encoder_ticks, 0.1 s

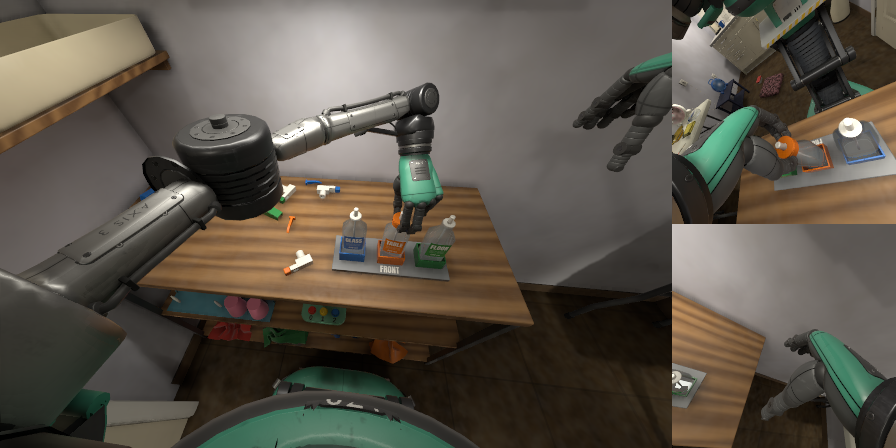R joints 72 79 -40 117 71 -89 42, 478 -351 355, 0 0 -100, 98 -18 0, 96, tips 15 -12 123, 21 106 124, 4 106 125, -13 107 122, -28 104 102. L joints 90 -9 -89 41 118 -103 -114, 451 -94 169, -1 0 -100, 97 23 -1, 29, tips 17 -25 124, 23 -69 125, 6 -69 125, -10 -42 56, -22 -42 51. Torso joints 258. Base. Camera 128 9 545, 62 8 -78, 11 -99 -1
2867,2944,1592,3374,2859,1040,2524,96,15,-12,123,21,106,124,4,106,125,-13,107,122,-28,104,102,3071,1948,1035,2516,3394,876,753,29,17,-25,124,23,-69,125,6,-69,125,-10,-42,56,-22,-42,51,258,0,0,2048

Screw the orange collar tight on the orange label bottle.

2866,2944,1593,3374,2859,1040,2524,96,15,-12,123,21,106,124,4,106,125,-13,107,122,-28,104,102,3073,1947,1034,2516,3393,876,755,14,14,-37,121,23,-62,124,6,-64,123,-10,-43,55,-21,-41,52,258,0,0,2048
